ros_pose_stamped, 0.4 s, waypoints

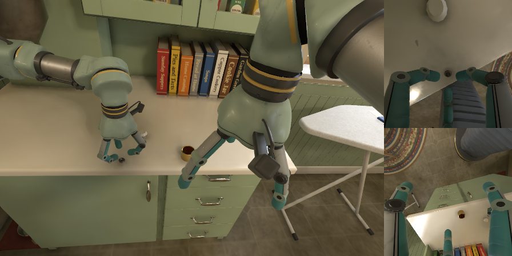R 523 -118 229, 0 0 -100, 0 100 0, 142, tips 0 -82 147, 71 41 147, -71 41 147. L 513 192 30, 0 0 -100, 65 -76 0, 33, tips 0 25 133, 22 -12 133, -21 -12 133. Camera 303 -169 478, 65 42 -64, 62 -77 13
right_pose: {position: {x: 0.5226, y: -0.1178, z: 0.2292}, orientation: {x: 0.000, y: -1.000, z: 0.000, w: 0.001}}
right_gripper: {position: 0.1421}
right_thumb: {thumb_x: 0.0000, thumb_y: -0.0818, thumb_z: 0.1467}
right_index: {index_x: 0.0707, index_y: 0.0408, index_z: 0.1467}
right_middle: {middle_x: -0.0707, middle_y: 0.0408, middle_z: 0.1467}
left_pose: {position: {x: 0.5126, y: 0.1915, z: 0.0302}, orientation: {x: -0.938, y: -0.346, z: 0.002, w: 0.000}}
left_gripper: {position: 0.0335}
left_thumb: {thumb_x: 0.0000, thumb_y: 0.0248, thumb_z: 0.1327}
left_index: {index_x: 0.0216, index_y: -0.0124, index_z: 0.1325}
left_middle: {middle_x: -0.0213, middle_y: -0.0122, middle_z: 0.1326}

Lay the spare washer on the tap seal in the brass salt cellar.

right_pose: {position: {x: 0.5226, y: -0.1175, z: 0.2292}, orientation: {x: 0.000, y: -1.000, z: 0.000, w: 0.001}}
left_pose: {position: {x: 0.5125, y: 0.1914, z: 0.0000}, orientation: {x: -0.938, y: -0.346, z: 0.000, w: -0.001}}
left_gripper: {position: 0.0337}
left_thumb: {thumb_x: 0.0000, thumb_y: 0.0249, thumb_z: 0.1327}
left_index: {index_x: 0.0216, index_y: -0.0125, index_z: 0.1325}
left_middle: {middle_x: -0.0212, middle_y: -0.0120, middle_z: 0.1325}
